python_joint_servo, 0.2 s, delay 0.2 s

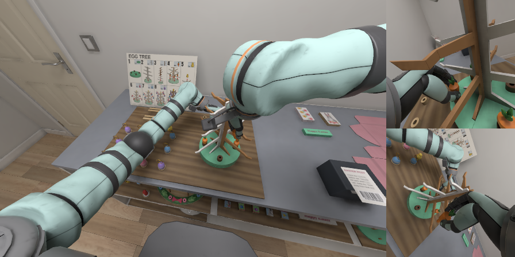R joints 119 50 -78 126 123 -113 120, 383 -58 256, -7 -27 -96, 97 20 -13, 17, tips 13 23 104, 20 54 105, 6 53 105. L joints 67 12 -21 51 118 -101 -4, 545 -33 95, -42 -32 -85, -29 94 -21, 17, tips 13 -24 104, 20 -54 106, 5 -54 105. Torso joints 243. Base. Head 10 41. Camera 142 15 518, 66 13 -74, 16 -99 -2
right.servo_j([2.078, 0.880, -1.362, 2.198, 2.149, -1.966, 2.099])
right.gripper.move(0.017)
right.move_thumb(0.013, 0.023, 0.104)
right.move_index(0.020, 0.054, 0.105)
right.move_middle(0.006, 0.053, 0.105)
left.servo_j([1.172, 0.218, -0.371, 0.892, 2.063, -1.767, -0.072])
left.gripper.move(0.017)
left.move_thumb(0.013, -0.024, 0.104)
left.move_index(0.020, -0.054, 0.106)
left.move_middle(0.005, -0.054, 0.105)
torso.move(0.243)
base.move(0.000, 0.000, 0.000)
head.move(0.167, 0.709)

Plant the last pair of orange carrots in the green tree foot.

right.servo_j([1.843, 0.783, -1.498, 2.342, 1.624, -1.944, 2.488])
right.gripper.move(0.002)
right.move_thumb(0.013, 0.028, 0.103)
right.move_index(0.020, 0.052, 0.105)
right.move_middle(0.006, 0.051, 0.105)
left.servo_j([1.169, 0.218, -0.371, 0.896, 2.062, -1.767, -0.070])
left.gripper.move(0.002)
left.move_thumb(0.013, -0.028, 0.103)
left.move_index(0.019, -0.049, 0.105)
